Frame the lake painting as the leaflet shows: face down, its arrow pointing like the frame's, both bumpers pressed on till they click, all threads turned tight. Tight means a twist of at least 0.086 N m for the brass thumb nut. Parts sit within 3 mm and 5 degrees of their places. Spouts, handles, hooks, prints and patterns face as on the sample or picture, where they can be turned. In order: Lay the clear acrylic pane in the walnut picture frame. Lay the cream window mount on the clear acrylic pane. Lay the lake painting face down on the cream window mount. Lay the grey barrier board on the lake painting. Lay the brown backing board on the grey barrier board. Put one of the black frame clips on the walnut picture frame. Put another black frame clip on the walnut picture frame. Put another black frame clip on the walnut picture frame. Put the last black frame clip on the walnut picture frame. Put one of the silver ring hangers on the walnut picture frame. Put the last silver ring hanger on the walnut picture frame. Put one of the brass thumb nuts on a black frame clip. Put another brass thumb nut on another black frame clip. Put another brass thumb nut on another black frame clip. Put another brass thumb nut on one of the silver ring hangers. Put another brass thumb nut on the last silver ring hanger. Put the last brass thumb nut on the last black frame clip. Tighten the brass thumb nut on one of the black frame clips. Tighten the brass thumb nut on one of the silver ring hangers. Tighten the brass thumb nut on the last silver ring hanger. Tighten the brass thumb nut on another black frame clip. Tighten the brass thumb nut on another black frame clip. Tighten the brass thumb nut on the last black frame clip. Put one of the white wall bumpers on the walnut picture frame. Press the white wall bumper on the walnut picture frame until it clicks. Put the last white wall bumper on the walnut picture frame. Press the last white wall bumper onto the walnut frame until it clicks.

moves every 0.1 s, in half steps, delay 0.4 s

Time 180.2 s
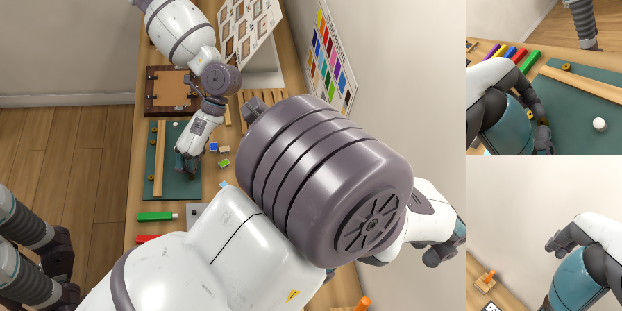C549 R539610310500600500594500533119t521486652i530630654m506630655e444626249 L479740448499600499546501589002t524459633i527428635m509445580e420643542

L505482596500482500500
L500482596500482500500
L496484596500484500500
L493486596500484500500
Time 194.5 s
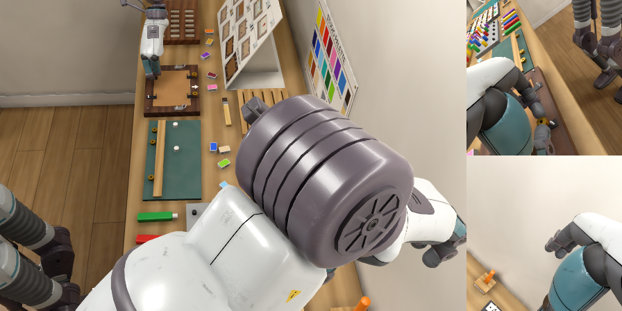C549 R539610311500600500594500533119t521486652i530630654m506630655e444626249 L443737534500600498494501600002t524457633i527426634m509444580e353624570

L500506500
L500506500
L500508500
L500508500t501498499i500502500
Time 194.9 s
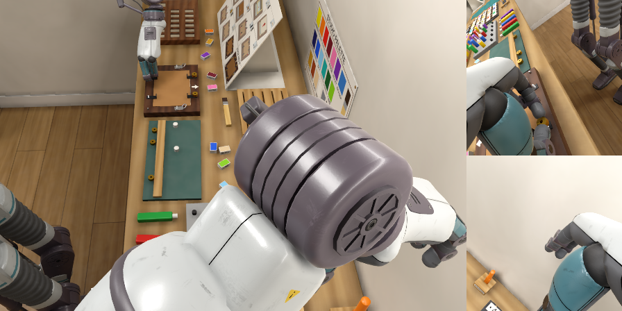C549 R539610311500600500594500533119t521486652i530630654m506630655e444626249 L442738533500600498494502600002t524457633i527426634m509444580e353624570

Lt500499500i500501500
Lt500501500i500500499
Li500499499
Lt500501500
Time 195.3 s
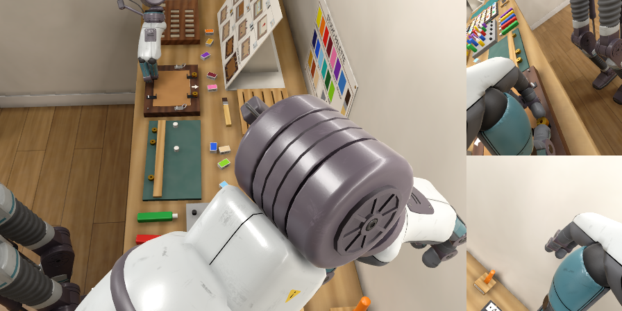C549 R539610311500600500594500533119t521486652i530630654m506630655e444626249 L442740533500600498494502600002t524457633i527426635m509444580e354625570

Lt500501500i500499500
Lt500504500i499497500
Li499495500
Lt500504500m500500501
Li500498500m500501506
Li500500501m500500507
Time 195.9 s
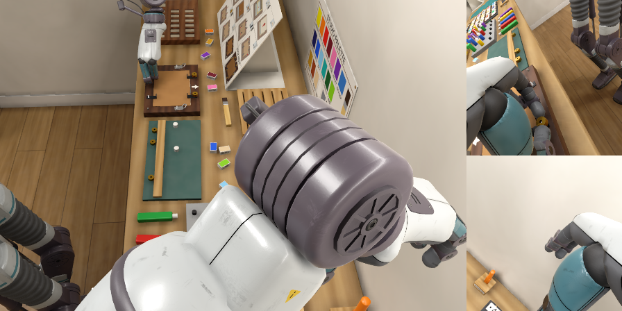C549 R539610311500600500594500533119t521486652i530630654m506630655e444626249 L442740533500600498494502600005t524459633i527424634m509444580e353625570

L500494500i500500501m500500507
L502486499m500500507
L507480500
L514478501
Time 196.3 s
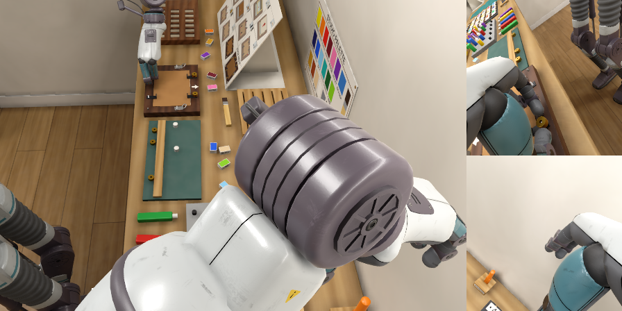C549 R539610311500600500594500533119t521486652i530630654m506630655e444626249 L442740533500600498494502600010t524463633i526420634m509445585e353625570

L517482501
L516490499m500500501
L510498501
hold
